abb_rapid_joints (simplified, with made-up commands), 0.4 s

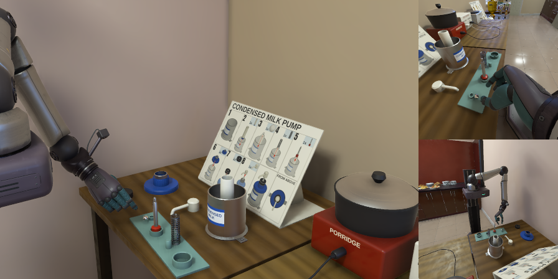R joints -74 76 -22 103 142 -37 29, 408 171 76, 62 -6 -78, -9 -100 0, 14, tips 15 26 125, 15 67 126, 6 43 74, -10 40 66, -22 39 59. Torso joints 855. Base. Camera -54 -857 644, 55 77 -33, 81 -58 0
MoveAbsJ [-73.9,75.8,-22.0,102.6,141.7,-37.0,29.3], v10, fine, tool0;
g_MoveTo 14.3;
Set_thumb [14.7,26.1,124.6];
Set_index [15.1,67.2,125.5];
Set_middle [6.4,43.5,74.4];
Set_ring [-9.9,39.7,65.8];
Set_little [-21.7,39.4,59.3];
Set_torso [855.2];
Set_base [0.0,0.0,0.0];

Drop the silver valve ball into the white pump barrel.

MoveAbsJ [-70.4,81.8,-21.8,95.8,140.9,-36.8,28.9], v100, fine, tool0;
g_MoveTo 13.8;
Set_thumb [14.7,26.1,123.9];
Set_index [14.9,67.1,124.8];
Set_middle [6.3,43.5,74.0];
Set_ring [-9.9,39.7,65.9];
Set_little [-21.5,39.4,59.3];
Set_base [-0.1,0.0,0.0];
